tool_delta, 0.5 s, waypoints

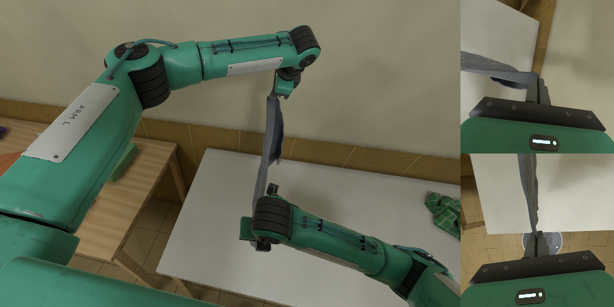R 78 573 224, -1 98 21, 100 3 -9, 3. L 145 356 614, -12 88 46, 16 -44 88, 3. Base. Head 12 46. Camera 1704, 0 72 69, 100 0 0

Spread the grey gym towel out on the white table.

R488527433499480503501 L467500521500491499501 B500500500 E499500
